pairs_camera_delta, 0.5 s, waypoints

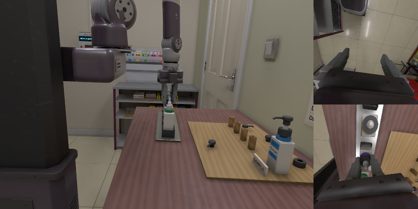R 51 -19 807, -3 97 25, 97 -3 25, 30. L -569 -234 963, -4 97 25, -100 -3 -2, 94. Base. Camera 310, 4 -97 -25

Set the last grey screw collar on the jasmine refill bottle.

R: position x=+0 y=-6 z=-2 grip=+14 | L: position x=+0 y=+0 z=+0 | base forward=+0 left=+0 turn_left=+0.0
